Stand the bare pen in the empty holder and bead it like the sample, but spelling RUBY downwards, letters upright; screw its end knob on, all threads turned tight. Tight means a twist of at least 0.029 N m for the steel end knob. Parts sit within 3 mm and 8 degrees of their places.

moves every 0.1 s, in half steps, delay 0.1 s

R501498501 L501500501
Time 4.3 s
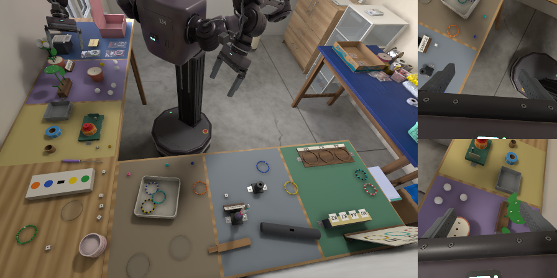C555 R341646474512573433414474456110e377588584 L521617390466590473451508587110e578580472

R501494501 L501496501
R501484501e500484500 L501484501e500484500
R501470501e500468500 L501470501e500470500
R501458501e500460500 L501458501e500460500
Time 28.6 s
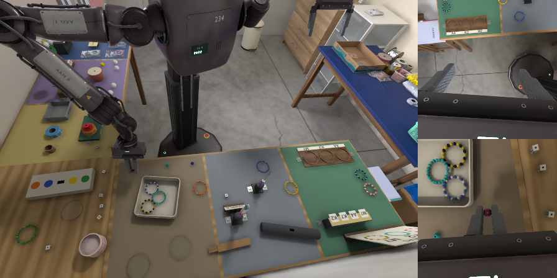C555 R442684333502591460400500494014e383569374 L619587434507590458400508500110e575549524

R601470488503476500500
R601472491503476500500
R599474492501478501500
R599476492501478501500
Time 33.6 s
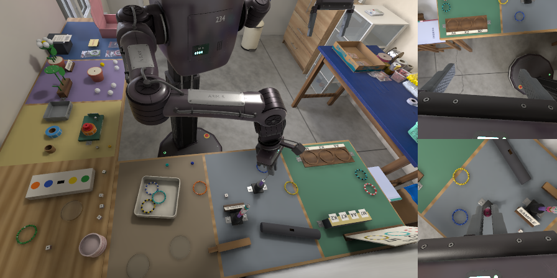C555 R570652323534591477443500418014e473582333 L619587434507590458400508500110e574550524

R499536501
R497550503
R497556503
R497560503
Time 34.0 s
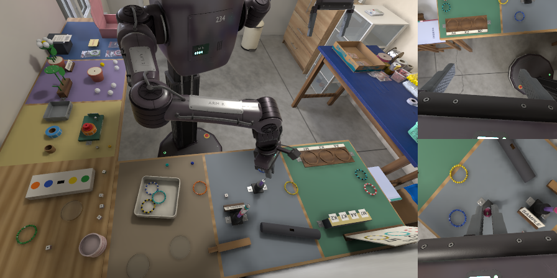C555 R570661324534591477443500418014e473586333 L619587434507590458400508500110e574550524

R497558503500498500500
R496548501
R499534501500500500513
R499518501
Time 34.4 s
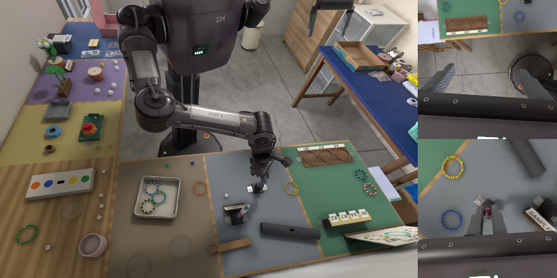C555 R570673324534591477444500417014e474592335 L619587434507590458400508500110e574550524

hold
hold
hold
hold
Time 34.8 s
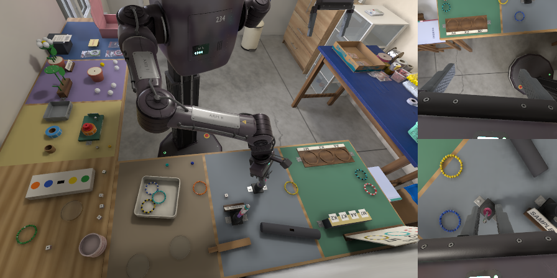C555 R570675324534591477443500417027e474593335 L619587434507590458400508500110e574550524

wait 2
R480496513
R458492525
R431490531500504500500e444492484
R410488529503508500500
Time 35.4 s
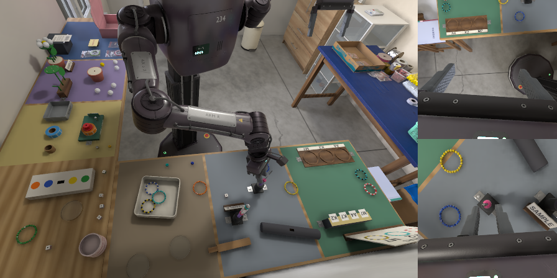C555 R566674326534591477444500417027e470593334 L619587434507590458400508500110e574550524

R396490520504516502500
R392494510506524503500
R391498503507528504500
R390500499507530504500
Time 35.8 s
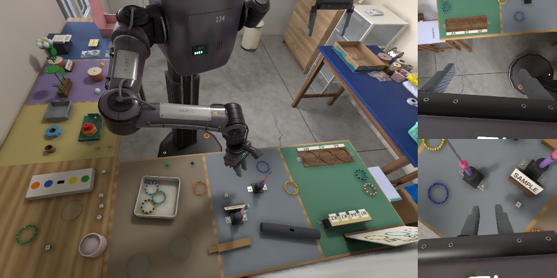C555 R545672331530592475434501425027e453591331 L619587434507590458400508500110e574550524

R388500497507532504500
R388500497506532503500
R387500496506532503500e419490518
R387502496504532504503e421484521
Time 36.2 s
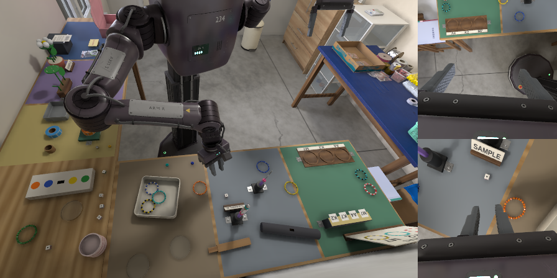C555 R520672330522594474418503443027e435591333 L619587434507590458400508500110e574550524

R391502497503532503500
R391502500503532503500
R390504502503530503500
R390504502501530504500
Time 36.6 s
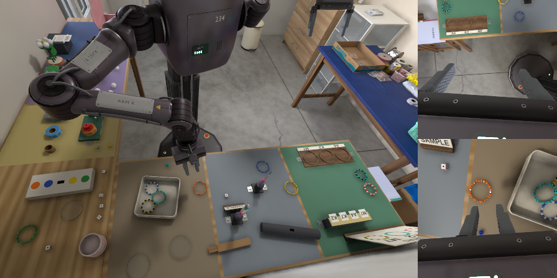C555 R499673330514595472408502462030e416588339 L619587434507590458400508500110e574549524

R389506504501532504500
R391506509500532503500
R391508512500532503500
R391508514500532503500
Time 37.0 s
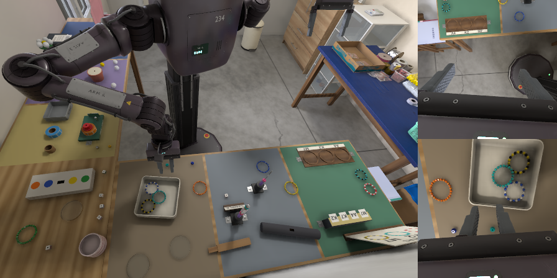C555 R471674330504596471401500488030e398585352 L619587434507590458400508500110e574549524

R392508519497532503500
R394510524497530503500
R396512529497530503500e453474593
R398512535496532501500
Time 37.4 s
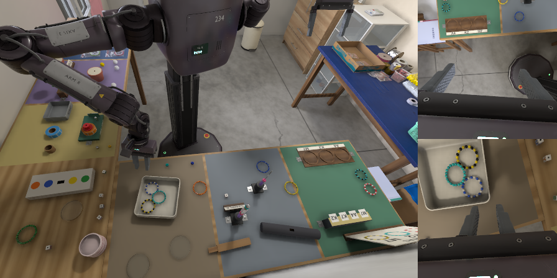C555 R447676334495595470401499513030e384579370 L619587434507590458400508500110e575549524

R402512542494532503500
R403516552494530503500
R410518559494530503500
R417518566494532503500e497458585
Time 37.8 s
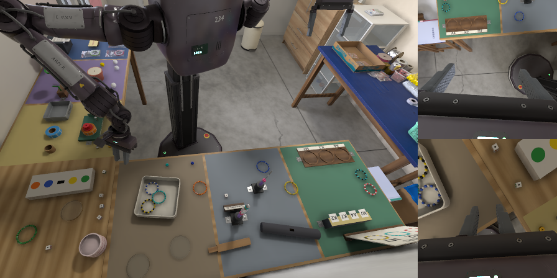C555 R425679343486594469407498536030e378571392 L619587434507590458400508500110e575550524

R431522575493530501500e503460574
R442524581493528501500e508460553
R456522579493520501500e509464519
R471520571494514500500e506470480
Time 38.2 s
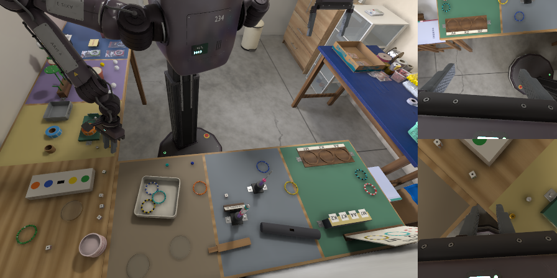C555 R409684360477592469418499557030e378562407 L618587434507590458400508500110e575550524

R478516553e506484454
R486514532499502501500e502498452
R494508514e501504469
hold
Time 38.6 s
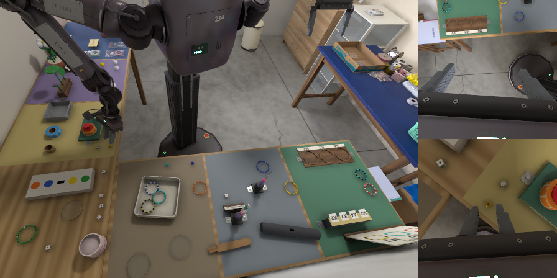C555 R404688372475591468422500562030e379558400 L619587435507590458400508500110e575549524

R500500500
hold
hold
hold
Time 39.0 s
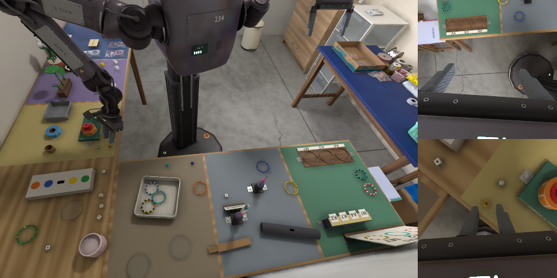C555 R404689373474591468422500562030e379558399 L619587434507590458400508500110e575550524

R503500500
R504502499
hold
hold
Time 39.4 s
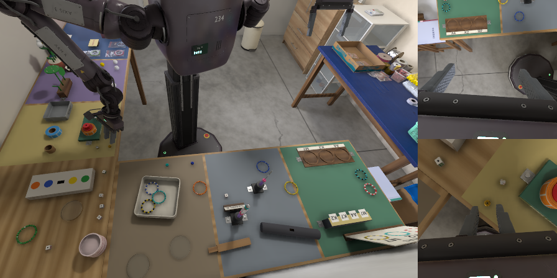C555 R404689372474591468422500562030e379558398 L619587434507590458400508500110e575550524

hold
R496508496
R492520491e498514474
R491528487e500520456
R491530487e502520452
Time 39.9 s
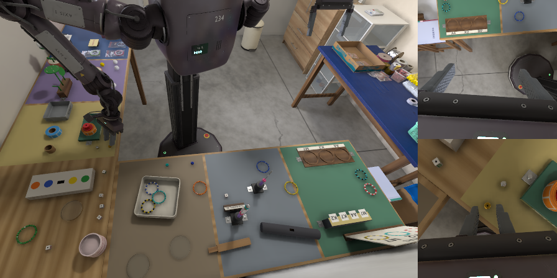C555 R403692371474591468422500562030e379560396 L619587435507590458400508500110e575550524

R492526488e503520462
R493520493e502516473
R496510498e502508485
hold
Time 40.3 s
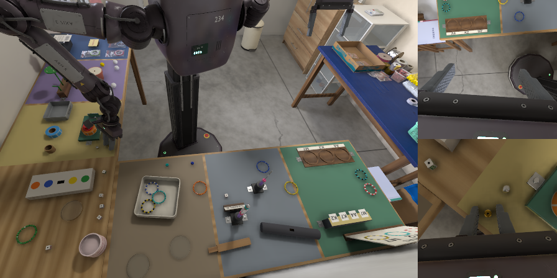C555 R401697369474591468422500562030e380565387 L618587434507590458400508500110e575550524

hold
R500500500500500500471
R500500500
hold
hold
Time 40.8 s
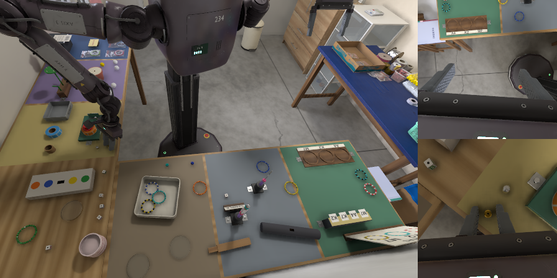C555 R401697369474591468422500562024e380565386 L619587434507590458400508500110e575550524

hold
hold
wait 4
R498498504
hold
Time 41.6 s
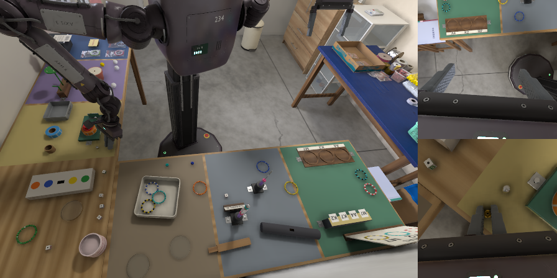C555 R401697369474591468422500562012e380565386 L619587434507590458400508500110e575550524

hold
hold
R500478497e502478511
R502458490e505454523
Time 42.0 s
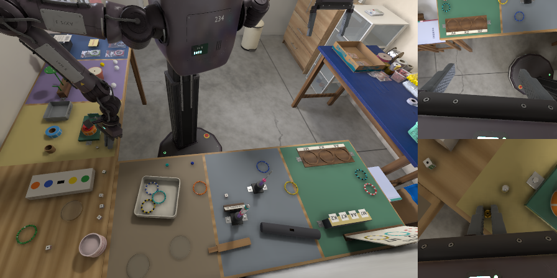C555 R401697369475591468422500562012e380565387 L618587434507590458400508500110e575550524

R508452468501498499500e506450533
R519454441501492499500e503464535
R535462423504484499500e499490523
R554472414506480497500e496520496
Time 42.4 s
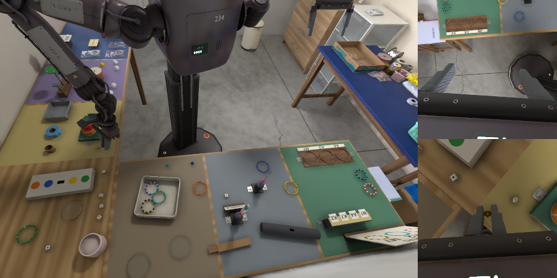C555 R404686360477592468419500558012e381555393 L619587435507590458400508500110e575549524

R567476419504476499500e495536474
R579478426504474499500e497546456
R589480437504474499500e501556445
R593480447504474499500
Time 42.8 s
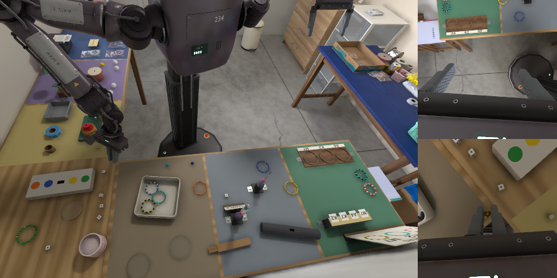C555 R421681342484593468409499542012e380562389 L618587434507590458400508500110e575550524

R598480455504474499500
R602480463503474500500
R604478468503474500500
R606478473501474499500
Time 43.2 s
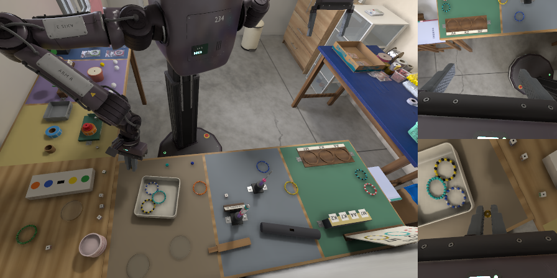C555 R443677332491594468403499523012e383575373 L619587434507590458400508500110e575550524

R606478478501474499500
R608478484501474499500e565544420
R608476487500474500500
R608476490499474499500e579524429
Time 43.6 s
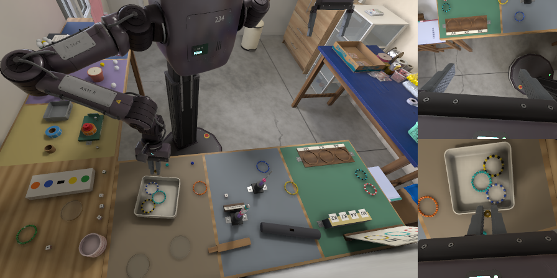C555 R467672327499595468400500503012e395587356 L619587434507590458400508500110e575550524

R609476494500474497500e583504434
R609476497500474497500e589486437
R608474498499474499500e594472443
R608474501499474499500e597460451
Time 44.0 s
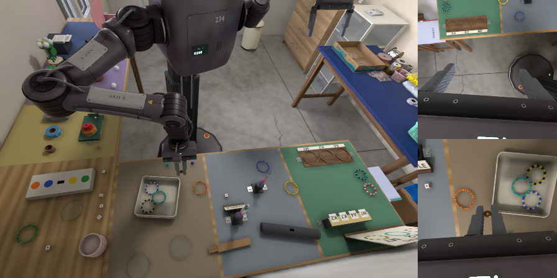C555 R492667326506595468401501483012e414588340 L619587434507590458400508500110e575550524

R609474503497474497500e598446461
R609474505497472497500e597444470
R607472507497472497500e600442481
R606472508497474497500e592456491
